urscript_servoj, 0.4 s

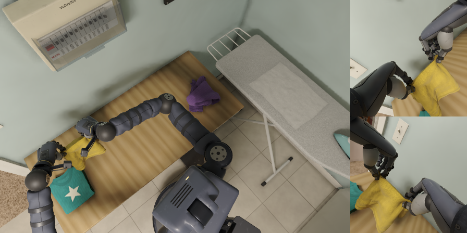R joints 81 20 -62 101 41 -93 66, 605 -16 272, 20 12 -97, 98 1 20, 2, tips 17 35 125, 23 52 126, 5 53 126, -13 47 122, -28 49 109. L joints 84 37 -64 88 80 -63 14, 640 95 272, 9 -21 -97, -79 58 -20, 2, tips 17 -33 125, 21 -51 126, 8 -50 126, -12 -47 121, -28 -49 109. Torso joints 664. Base. Camera 100 41 1266, 21 -32 -92, -84 -55 0
servoj([1.4143, 0.3564, -1.0795, 1.7578, 0.7104, -1.6241, 1.1591]) # right
rq_move(249) # right
set_thumb([0.017, 0.035, 0.125]) # right
set_index([0.023, 0.052, 0.126]) # right
set_middle([0.005, 0.053, 0.126]) # right
set_ring([-0.013, 0.047, 0.122]) # right
set_little([-0.028, 0.049, 0.109]) # right
servoj([1.4669, 0.6485, -1.1183, 1.5339, 1.3939, -1.1058, 0.2424]) # left
rq_move(249) # left
set_thumb([0.017, -0.033, 0.125]) # left
set_index([0.021, -0.051, 0.126]) # left
set_middle([0.008, -0.050, 0.126]) # left
set_ring([-0.012, -0.047, 0.121]) # left
set_little([-0.028, -0.049, 0.109]) # left
set_torso([0.664])
set_base([0.000, 0.000, 0.0000])

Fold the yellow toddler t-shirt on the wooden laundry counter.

servoj([1.4359, 0.2431, -1.1788, 1.6905, 0.5009, -1.5649, 1.1968]) # right
rq_move(255) # right
set_thumb([0.020, 0.070, 0.108]) # right
set_index([0.018, 0.029, 0.115]) # right
set_middle([0.005, 0.043, 0.121]) # right
servoj([1.3907, 0.7607, -1.0675, 1.5576, 1.3938, -0.9278, 0.0978]) # left
rq_move(255) # left
set_thumb([0.019, -0.071, 0.108]) # left
set_index([0.019, -0.029, 0.116]) # left
set_middle([0.005, -0.039, 0.120]) # left
set_ring([-0.012, -0.048, 0.122]) # left
set_torso([0.661])
set_base([0.000, 0.000, -0.0003])
